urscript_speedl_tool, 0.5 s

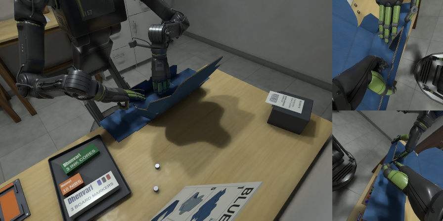R -208 521 546, 0 100 0, 76 0 65, 47, tips 52 86 76, 27 143 97, 4 154 102, -18 145 98, -19 38 55. L -67 514 710, -8 90 42, -6 -43 90, 62, tips 15 -9 125, 21 -86 125, 4 -87 125, -13 -85 122, -28 -87 109. Base. Camera 1327, -3 70 72, 100 5 0

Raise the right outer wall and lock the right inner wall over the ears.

speedl(in_tool([0.096, -0.220, 0.015, -0.13, -0.01, 0.38]), a=5) # right
rq_move(130) # right
set_thumb([0.000, 0.000, 0.000]) # right
set_index([0.007, 0.004, -0.003]) # right
set_middle([0.000, 0.000, 0.000]) # right
set_ring([0.000, 0.000, 0.000]) # right
set_little([0.000, 0.000, 0.000]) # right
speedl(in_tool([0.001, -0.003, 0.007, 0.00, 0.00, 0.00]), a=5) # left
rq_move(174) # left
set_thumb([0.000, -0.006, -0.002]) # left
set_index([0.000, 0.017, -0.002]) # left
set_middle([0.000, 0.023, -0.001]) # left
set_ring([0.000, 0.028, 0.000]) # left
set_little([0.000, 0.026, 0.000]) # left
set_base([0.000, 0.000, -0.002])
